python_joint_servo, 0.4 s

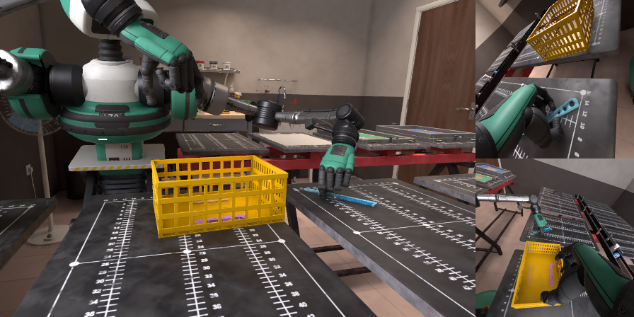R joints 115 10 -83 71 124 -68 -3, 466 158 232, -34 11 -93, 31 95 0, 48, tips 15 3 125, 15 90 125, 6 43 74, -10 40 66, -22 39 60. L joints -23 69 42 87 106 -79 -64, 399 533 -4, -2 -2 -100, -70 71 -1, 8, tips 18 -30 106, 19 -60 108, 6 -45 63, -10 -43 56, -22 -41 51. Torso joints 194. Camera 1020 130 242, -94 25 -21, 25 97 2
right.servo_j([2.004, 0.167, -1.456, 1.245, 2.168, -1.184, -0.056])
right.gripper.move(0.048)
right.move_thumb(0.015, 0.003, 0.125)
right.move_index(0.015, 0.090, 0.125)
right.move_middle(0.006, 0.043, 0.074)
right.move_ring(-0.010, 0.040, 0.066)
right.move_little(-0.022, 0.039, 0.060)
left.servo_j([-0.403, 1.205, 0.724, 1.515, 1.855, -1.370, -1.111])
left.gripper.move(0.008)
left.move_thumb(0.018, -0.030, 0.106)
left.move_index(0.019, -0.060, 0.108)
left.move_middle(0.006, -0.045, 0.063)
left.move_ring(-0.010, -0.043, 0.056)
left.move_little(-0.022, -0.041, 0.051)
torso.move(0.194)

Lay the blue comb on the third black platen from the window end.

right.servo_j([2.004, 0.168, -1.456, 1.247, 2.168, -1.184, -0.056])
right.move_thumb(0.016, 0.003, 0.125)
right.move_middle(0.006, 0.044, 0.074)
right.move_ring(-0.010, 0.040, 0.065)
right.move_little(-0.021, 0.039, 0.059)
left.servo_j([-0.398, 1.211, 0.767, 1.526, 1.851, -1.412, -1.083])
left.gripper.move(0.031)
left.move_thumb(0.016, -0.015, 0.108)
left.move_index(0.016, -0.080, 0.107)
left.move_middle(0.006, -0.043, 0.072)
left.move_ring(-0.010, -0.041, 0.063)
left.move_little(-0.022, -0.040, 0.055)
